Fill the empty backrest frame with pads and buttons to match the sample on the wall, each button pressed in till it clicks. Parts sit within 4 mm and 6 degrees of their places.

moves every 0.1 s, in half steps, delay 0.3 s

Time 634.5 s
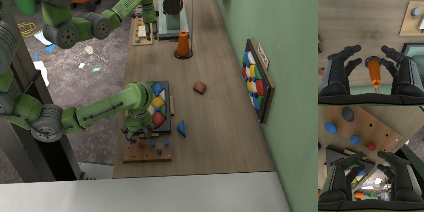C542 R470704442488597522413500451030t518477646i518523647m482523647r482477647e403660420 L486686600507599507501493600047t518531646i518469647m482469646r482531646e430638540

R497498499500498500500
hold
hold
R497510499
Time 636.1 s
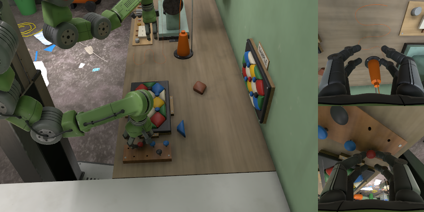C542 R470711442488597521413500450018t518483647i518517647m482515646r482485646e402662420 L486686600507599507501492600047t518531646i518469647m482469646r482531646e430638539

R499488498i500487496m500496499r500504499
R497474499500502500500
R498454501t500509497
R503438512497508499500
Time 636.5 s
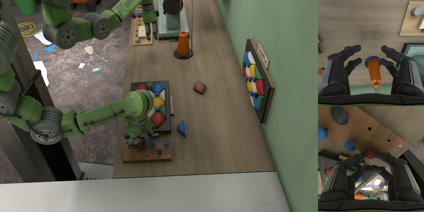C542 R470711441488597521413500450017t518483646i518516646m482507642r482493642e402662420 L486686600507599507501492600047t518531646i518469647m482469646r482531646e430638539

R508438542496530500500e515478509
R514450572494552501500e518484516
R519470588493564499500e519498522
R521490591495566498500
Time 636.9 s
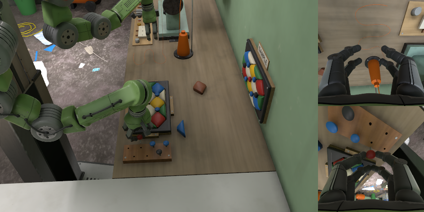C542 R471700444490597520410500456017t518483646i518517646m482507643r482494643e403659420 L486686600507599507501492600047t518531646i518469647m482469646r482531646e430638539

R519498592497566499500
R521498591499568498500
R521498591503568497500
R518498590504568494500
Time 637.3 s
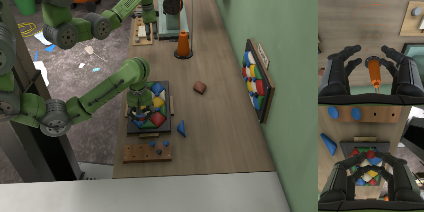C542 R475695463499598518400499502017t518483646i518517646m482507643r482494643e407659425 L486686600507599507501492600047t518531646i518469647m482469646r482531646e430639539

R518500590505568496500
R519504588507566495500
R516512576508556494500
R511520559507542497500
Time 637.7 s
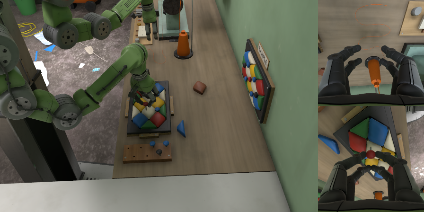C542 R480695484510598515414501551017t518483646i518517646m482507643r482494643e413661433 L486686600507599508501492600047t518531646i518469647m482469646r482531646e430638539

R505524531505524498500
R502524510504510498500
R500516500
hold
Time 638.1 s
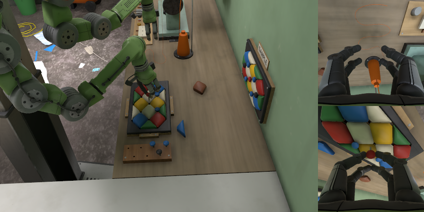C542 R484698499518597514439500579017t518483646i518517646m482507643r482494643e417660442 L486686600507599507501492600047t518531646i518469647m482469646r482531646e430638539

R498502496
hold
hold
hold
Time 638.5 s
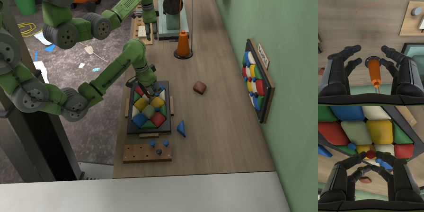C542 R484702500519597514441499581017t518483646i518517646m482507643r482494643e416661442 L486686599507599507501492600047t518531646i518469647m482469646r482531646e430638539

R493500503
R491502509
R492504508
R495506504
R496512502
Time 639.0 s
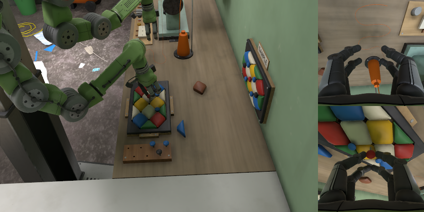C542 R484702500519597515441499581017t518483646i518517646m482507643r482494643e416661442 L486686600507599507501492600047t518531646i518469647m482469646r482531646e430638539

R497518499
R497520497
R497520497
R497516499
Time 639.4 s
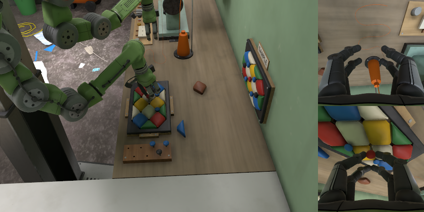C542 R483704502519597514441500581017t518483646i518517646m482507643r482494643e416661442 L486686600507599507501492600047t518531646i518469647m482469646r482531646e430638539

R497514499
R497510499
R499506498
R499502498
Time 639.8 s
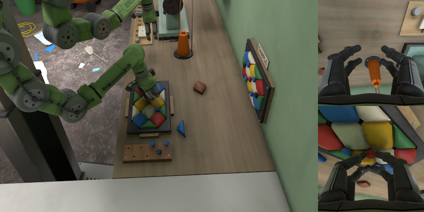C542 R483708502519597514441500581017t518483646i518517646m482507643r482494643e415662441 L486686600507599507501492600047t518531646i518469647m482469646r482531646e430638539

hold
hold
Rt500507497i500490496m500498499r500502499
Rt500502499i500496499m500499500r500501500
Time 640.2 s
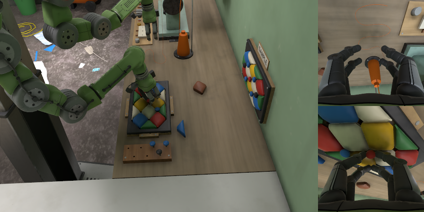C542 R483710502519597514441500581017t518483646i518517646m482507643r482494643e415662441 L486686600507599507501492600047t518531646i518469647m482469646r482531646e430638539

Rt500499500i500501500m500501500r500499500
Rt500499500i500501500m500501500r500499500
Rt500498500i500502500m500502500r500498500
Rt500498500i500502500m500503500r500497500
Rt500497500i500503500
Ri500502500
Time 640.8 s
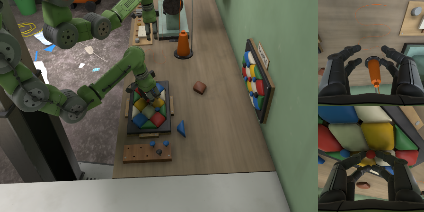C542 R483710502519597515441499581020t518482646i518518647m482508643r482492643e415662441 L486686600507599507501492600047t518531646i518469647m482469646r482531646e430638539

Rt500499500
hold
R497498499
hold
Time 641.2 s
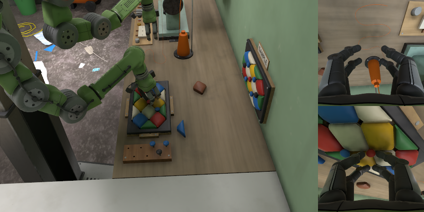C542 R483710502519597515441499581025t518479646i518520646m482510643r482490643e415662441 L486686600507599507501492600047t518531646i518469647m482469646r482531646e430638539

Rt500501500m500501500r500499500
R499498498m500505501r500495501
hold
R499496498t500502500i500498500m500504503r500496503
R497492499t500504500i500495500m500501503r500499503
R497486499t500504500
R497484497t500504500i500495500m500496500r500504500
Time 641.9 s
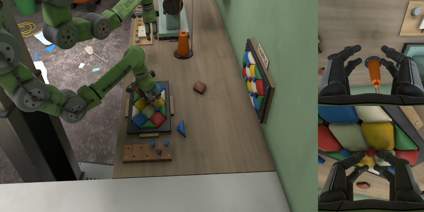C542 R483710502519597515441499581025t518480646i518520646m482514644r482486644e415662441 L486686600507599507501492600047t518531646i518469647m482469646r482531646e430638539

R498486496t500504500i500495500m500495500r500505500
R499492498t500504500i500495500m500495500r500505500
Rt500504500i500495500
Rt500501500i500499499
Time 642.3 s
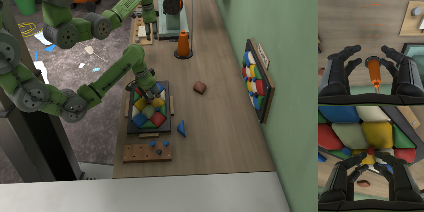C542 R483707501519597515441500581015t518485646i518515647m482514647r482486647e415662441 L486686600507599507501492600047t518531646i518469647m482469646r482531646e430638539

R497502499t500504498i500494497m500493497r500507497
R497506499t500501500i500499500m500499500r500501500
R497510499t500501500i500497500m500497499r500503499
R497512499t500503499i500494498m500494497r500506497
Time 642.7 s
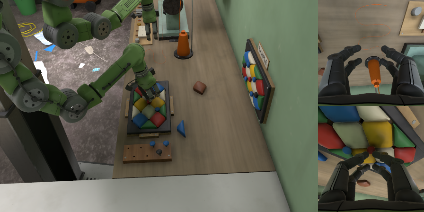C542 R483707502519597515441500581006t518488646i518511646m482510647r482490647e415662442 L486686600507599507501492600047t518531646i518469647m482469646r482531646e430638539

R497514497t500508497i500490496m500488495r500512495
R498514496m500489495r500511495
Rt500503499i500498500m500495498r500506498
Rm500495498r500505498
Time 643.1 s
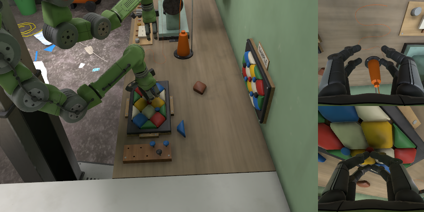C542 R483708502519597515441499581000t518490645i518505644m482506645r482494645e415662442 L486686600507599507501492600047t518531646i518469647m482469646r482531646e430638539

hold
R498508496
R498496495499502498500
R499480487500506500500
R503468466501520502500t500498500i500503501m500500499r500500499
R506468438500536504500t500491501i500512502m500510501r500490501
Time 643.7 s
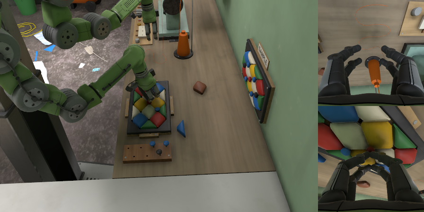C542 R483708502519597514441499581000t518492645i518504643m482506645r482494645e415662442 L486686600507599507501492600047t518531646i518469647m482469646r482531646e430638539

R506480414499552507500t500486501i500518502m500516501r500484501
R509490397497564508500t500488501m500515501r500484501
R511496392497568508500m500510501
R511498392496568506500
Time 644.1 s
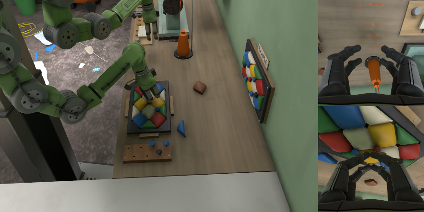C542 R484703495519597511454499589003t518489645i518508645m482508645r482492645e415662439 L486686600507599507501493600047t518531646i518469647m482469646r482531646e430638539

R511500392495568504500
R511500392495570502500
R511500390496570500500
R511500390495568498500
